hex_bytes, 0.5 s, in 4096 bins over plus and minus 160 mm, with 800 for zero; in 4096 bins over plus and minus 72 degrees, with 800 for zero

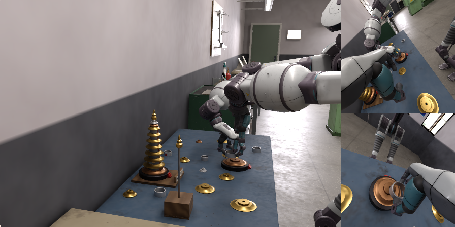R 308 535 1514, 3 100 -2, 76 -4 -65, 33, tips 23 22 139, 24 94 140, 9 56 79. L 279 359 1192, 1 100 2, -16 3 -99, 28, tips 24 -24 133, 24 -92 135, 9 -54 93. Base. Camera 603, 0 21 98, 100 -1 0

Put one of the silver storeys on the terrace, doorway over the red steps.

9018868D880C808762DA87ED7FA7F7800800800800800800800800800800800800C2F800800800800800800800800800800800800
